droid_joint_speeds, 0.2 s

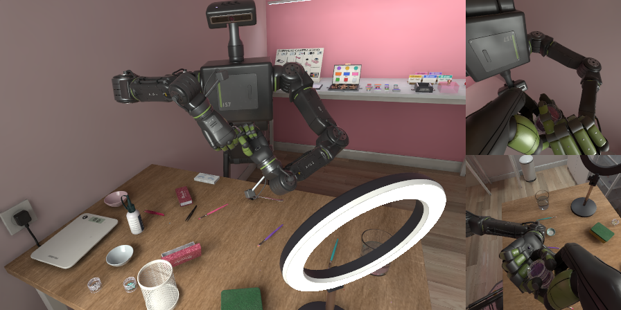R joints 102 25 -92 83 121 -74 33, 441 10 279, -65 16 -74, 67 59 -46, 1, tips 17 31 123, 18 47 123, 6 46 60, -10 43 56, -22 42 51. L joints 49 26 -63 77 12 85 -47, 448 16 331, 26 -49 83, 95 30 -12, 7, tips 15 -29 124, 16 -58 125, 6 -45 65, -10 -40 59, -21 -40 53. Torso joints 373. Base. Camera 1202 111 621, -89 -12 -45, -10 99 -8

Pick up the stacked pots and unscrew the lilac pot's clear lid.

[0.00, 0.00, 0.00, 0.00, 0.00, 0.00, 0.00, 1.00, 0.000, 0.000, 0.000, 0.000, 0.000, 0.000, 0.000, 0.000, 0.000, 0.000, 0.000, 0.000, 0.000, 0.000, 0.000, 0.00, 0.00, 0.00, 0.00, 0.00, 0.00, 0.00, 1.00, 0.005, -0.039, -0.011, 0.005, 0.029, -0.010, 0.000, -0.001, -0.006, 0.001, -0.005, -0.002, -0.002, -0.006, -0.004, 0.000, 0.000, 0.000, 0.00]
